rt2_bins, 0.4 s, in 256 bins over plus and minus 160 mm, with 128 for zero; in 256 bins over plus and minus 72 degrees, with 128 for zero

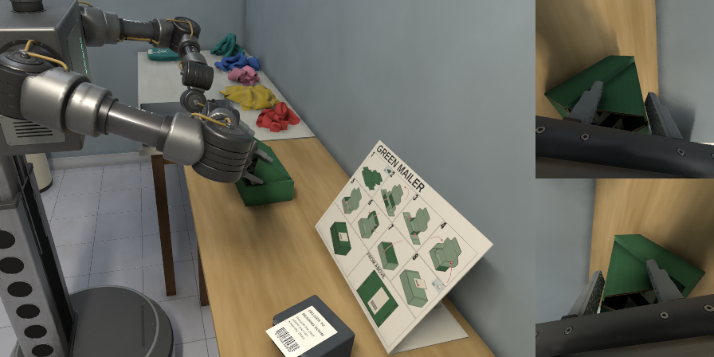R 587 -79 918, 76 16 -63, -51 -45 -73, 59. L 577 131 918, 77 -10 -63, 54 -41 73, 59. Base. Camera 297 -1086 1529, 25 82 -52, 96 -26 5

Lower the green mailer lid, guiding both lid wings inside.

0 128 128 128 128 128 128 119 129 128 122 128 126 127 119 128 128 128
